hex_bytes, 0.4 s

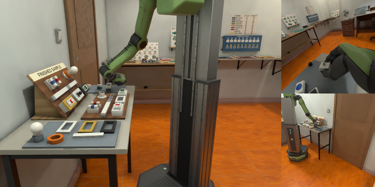R -164 340 1440, -19 66 72, 96 -4 29, 17, tips 15 32 124, 24 64 125, 5 64 124, -11 43 55. Base. Camera 1200, 0 28 96, 100 1 0

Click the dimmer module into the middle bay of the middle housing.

7307F48AD7DB7C9871FB2800800800800800800800800800800800800800800800
